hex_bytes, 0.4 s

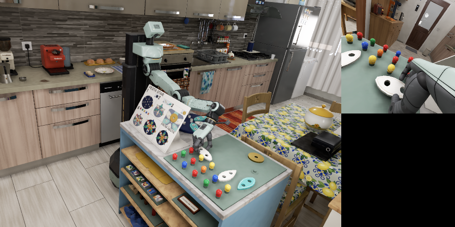R 271 782 1186, 12 98 -17, -83 0 -56, 27, tips 22 24 131, 22 88 132, 8 53 81, -13 50 72. Base. Camera 812, 5 43 90, 99 -11 0

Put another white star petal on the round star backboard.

8148007A9800800800E3280E81C7F280D7DA7FA80080D7EC8008107E8800800800
